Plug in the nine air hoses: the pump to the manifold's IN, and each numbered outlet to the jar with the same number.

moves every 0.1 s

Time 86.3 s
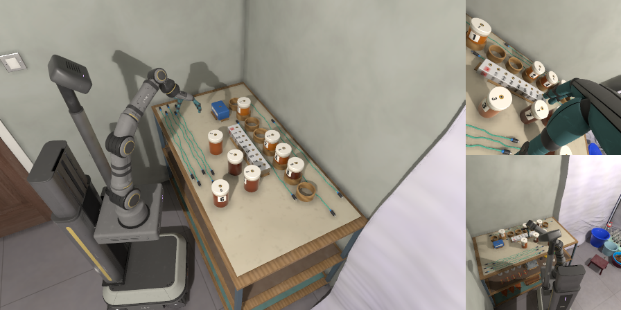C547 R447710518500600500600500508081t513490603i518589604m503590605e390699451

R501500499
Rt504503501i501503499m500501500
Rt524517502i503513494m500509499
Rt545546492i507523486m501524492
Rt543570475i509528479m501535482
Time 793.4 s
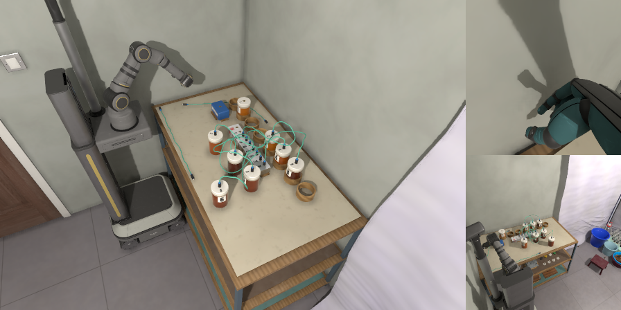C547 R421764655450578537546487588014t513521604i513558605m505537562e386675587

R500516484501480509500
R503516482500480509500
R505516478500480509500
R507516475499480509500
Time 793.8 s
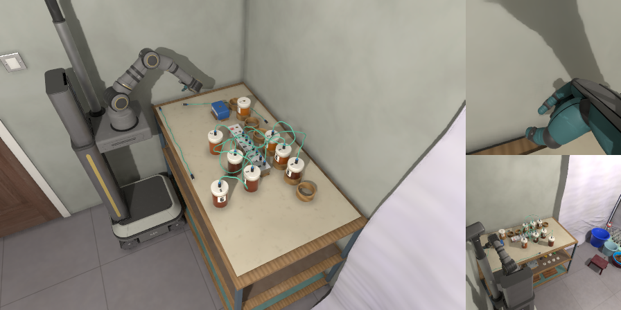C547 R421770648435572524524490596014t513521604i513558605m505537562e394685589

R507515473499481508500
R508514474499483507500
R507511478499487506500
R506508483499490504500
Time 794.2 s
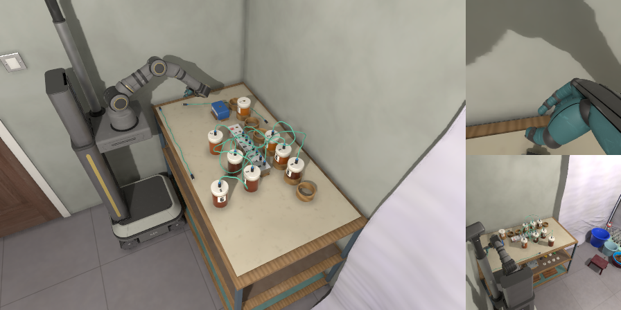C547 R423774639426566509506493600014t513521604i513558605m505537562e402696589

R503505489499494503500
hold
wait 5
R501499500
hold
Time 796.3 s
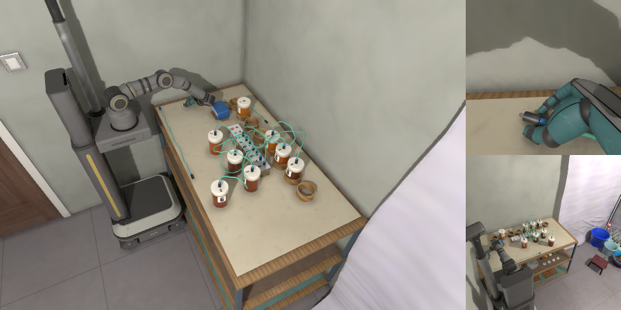C547 R424791637425566497491494599014t516521604i513558605m505537562e407716591

Rt497504500i500496500
hold
R498504500
Rt496505500i500495500
Ri500495500
Rt496506500i500494500
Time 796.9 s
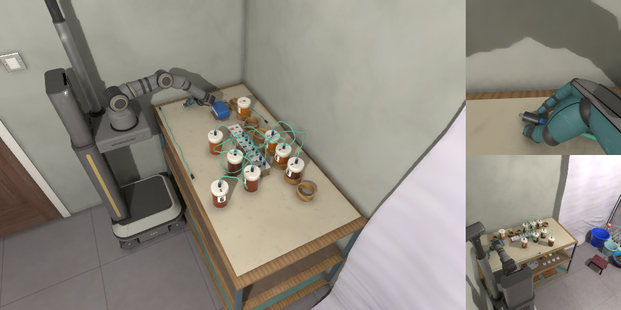C547 R424791637425566498492494599013t517522605i513557606m505537562e407716590

Rt496507499i500493499
Rt496508499i500492499
Rt496508499i500491499
Rt496507499
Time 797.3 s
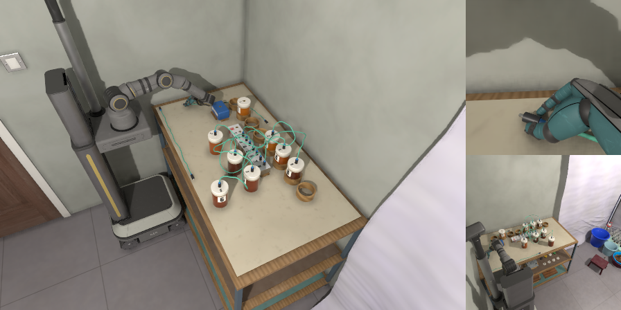C547 R424791637425566498492493599007t516526605i513555606m505537562e407716590

Rt497506499i501491499
Rt497506500i501490499
Ri501489499
Rt498505498i501489497
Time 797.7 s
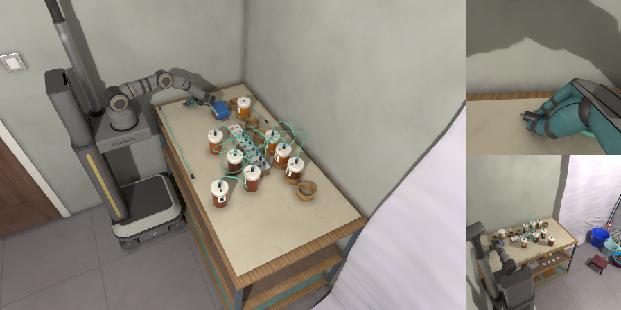C547 R424791637425566498492493599002t516530606i513553608m505537562e407716590

Rt499513494i503479492m500500498
Rt500522489i505471486m500500497
Rt500525488i505469485
Rm500500497
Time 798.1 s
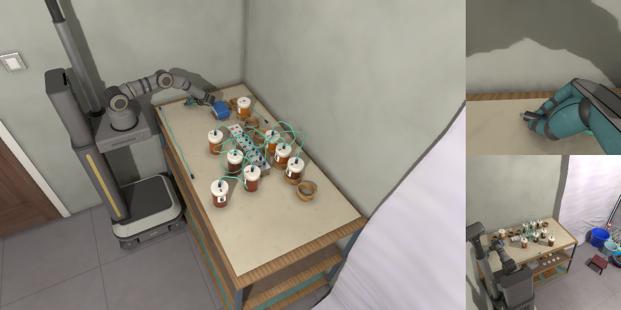C547 R424791637425566499492493599000t515532604i514552607m505537560e407716590

Rt501524489m500500497
hold
Rm500500497
hold
hold
Rm500500498
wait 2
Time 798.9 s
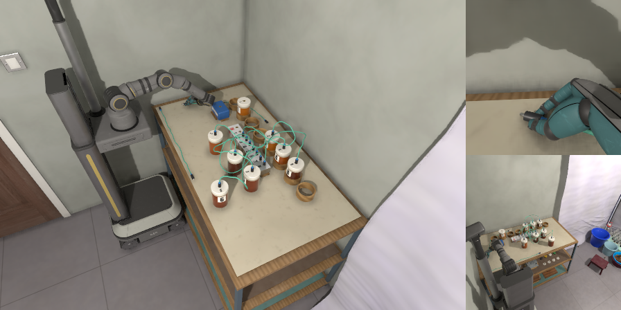C547 R424791637425566499492493599000t515532604i514552607m505537554e407716590

R495499496499499500500m500501499
R491492494
R482481490499498500500
R473471488500497501500t501521491i505473488m500500499
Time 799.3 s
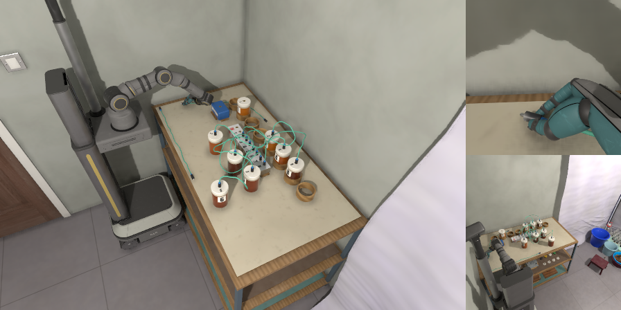C547 R420788635425566497491494599000t515532604i513551607m505538553e406711591

R462466483501496501500t500518493i504476490
R453465480501495501500t501521491i505474488
R448465477501494501500t502524489i506472486
R446465477501494501500t502525488i506471486
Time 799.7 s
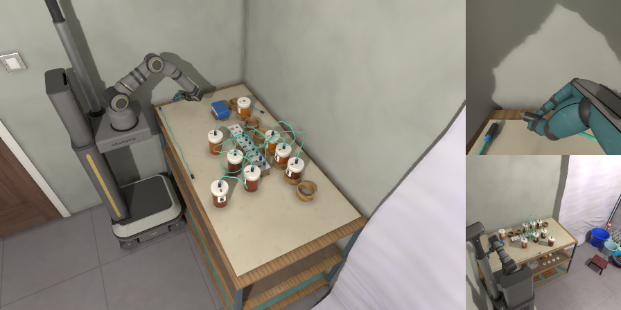C547 R404776629425565494486492599001t515531605i513550606m505538552e398693591

R448463477501494501500
R452459478502495501500
R464450481504497501500
R477442484507500501500
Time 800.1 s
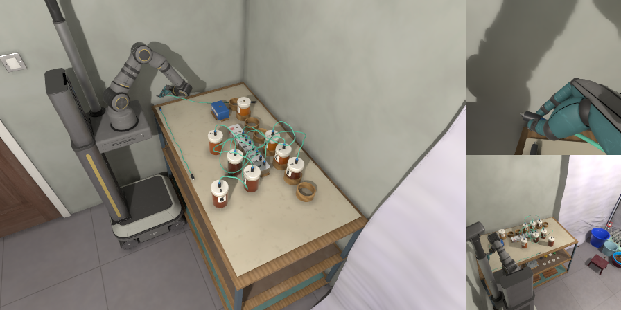C547 R389762622425566493481489598001t516531605i513550606m505538552e387676586

R491435488508502501500
R498433490509503501500
R502432492510504501500
R503432492510505500500
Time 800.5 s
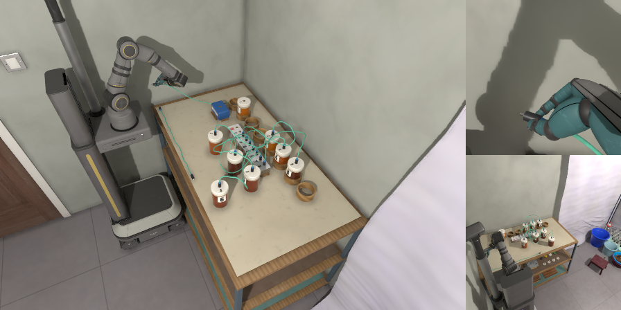C547 R388739619425566504486478596001t516531605i513550606m505538552e376664574

R504432492510505500500
R503432492510505500500
R503432492510505500500
R503432492510505500500
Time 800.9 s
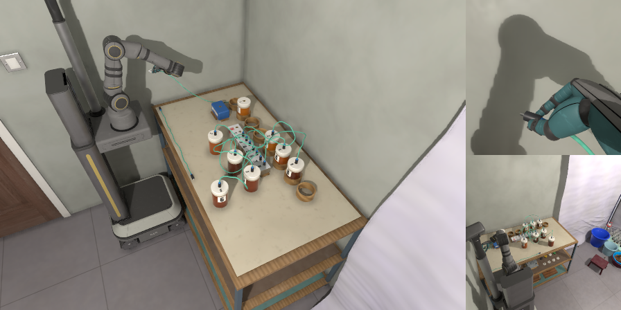C547 R388715616426565516491467594001t516531605i513550606m505538552e365658563

R504432492510505499500
R504433492510505499500
R504433493510505499500
R503433493510505500500
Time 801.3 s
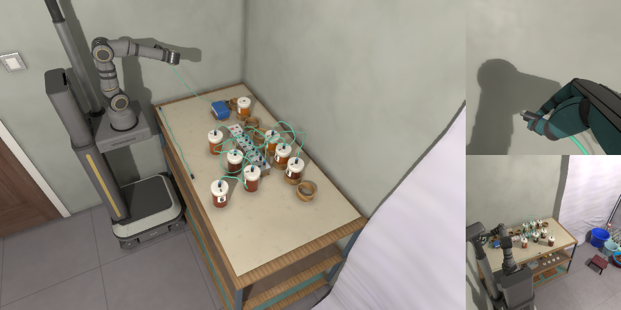C547 R390692614429564528496456590001t516531605i513550606m505538552e356656554

R503432493510505500500
R503432492510506499500
R503433492510506499500
R504434491510506498500
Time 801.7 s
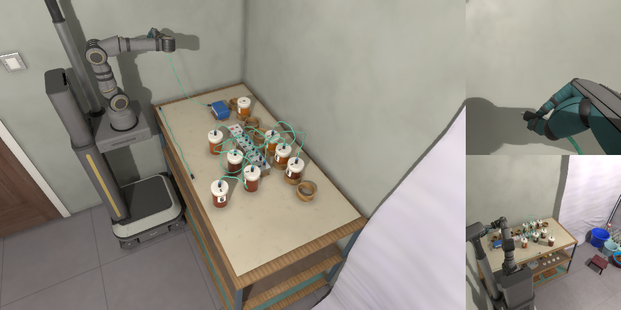C547 R390669612432561540501446584001t516531605i513550606m505538552e350656549

R509438487508508496500
R516445482506510493500
R526465474503513490500
R531484471500514488500
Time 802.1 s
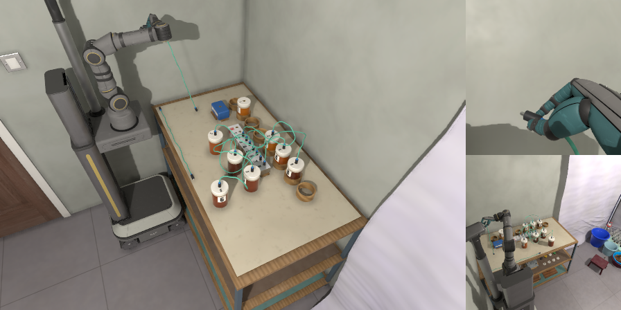C547 R396652606444564552506441580001t516531605i513550606m505538552e349656548

R526498477498511491500
hold
hold
Rt499519493i504478491
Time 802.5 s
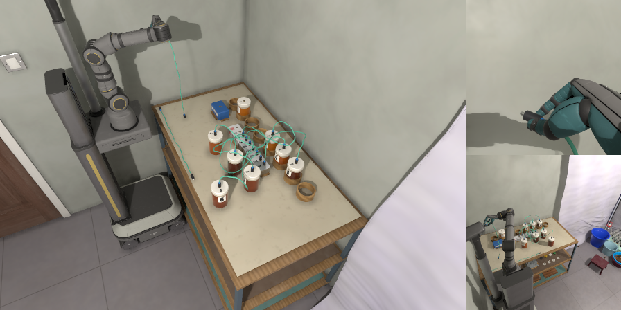C547 R402652601452569554509442581001t516531605i513550606m505538552e350656549

Rt498512496i503485495
hold
hold
Rt499514495
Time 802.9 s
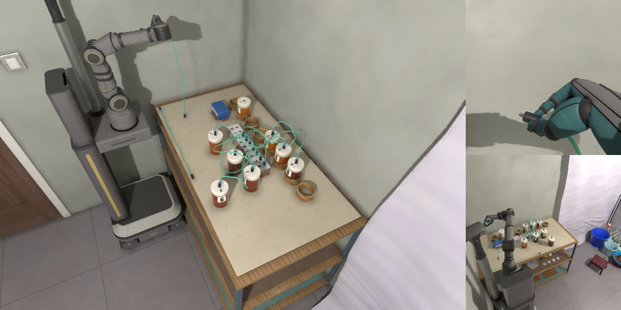C547 R402652601452569554509442581002t514530605i514550607m505538552e350656549

R502501500
hold
Rt502514495
hold
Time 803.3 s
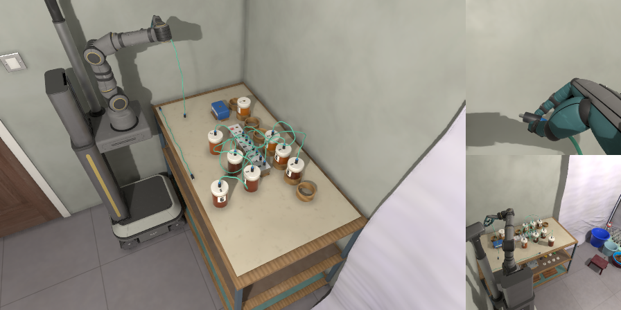C547 R402652601452569554509442581002t514530605i514550607m505538552e350656549

hold
hold
hold
hold
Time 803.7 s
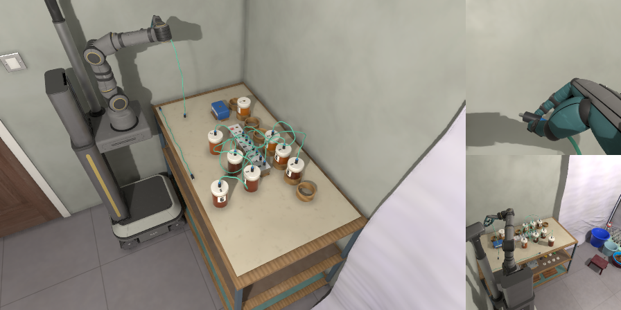C547 R402652601452569554509442581002t515530605i514550607m505538552e350656549

hold
hold
hold
hold
Rt503514495i501485495
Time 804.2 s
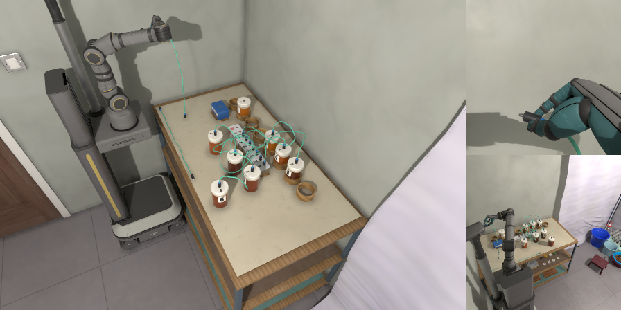C547 R402652601452569554509442581002t515530605i514550607m505538552e350656549

hold
hold
hold
hold
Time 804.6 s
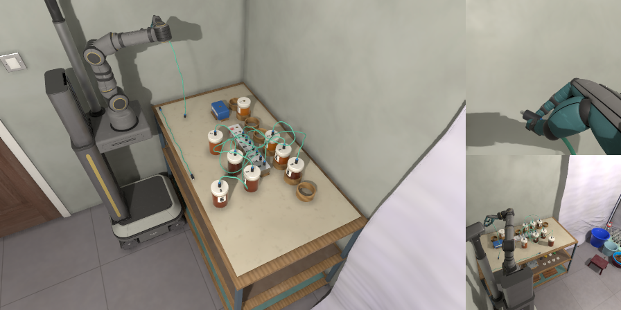C547 R402652601452569554509442581002t518530605i513550607m505538552e350656549

hold
Rt498514495i502486495
hold
hold
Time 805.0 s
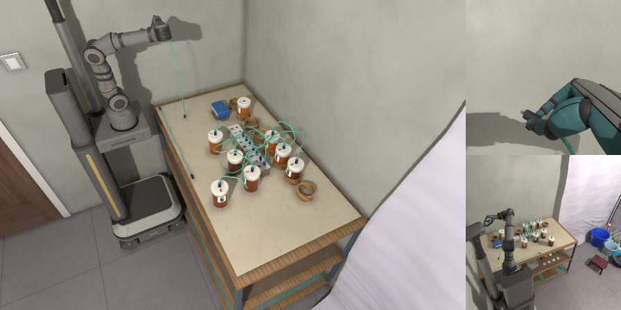C547 R402652601452569554509442581002t517530605i513550606m505538552e350656549

hold
hold
hold
hold
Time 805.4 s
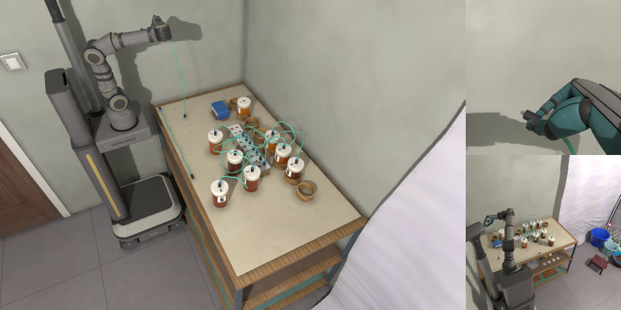C547 R402652601452569554509442581002t517530605i513550606m505538552e350656549

hold
hold
hold
hold
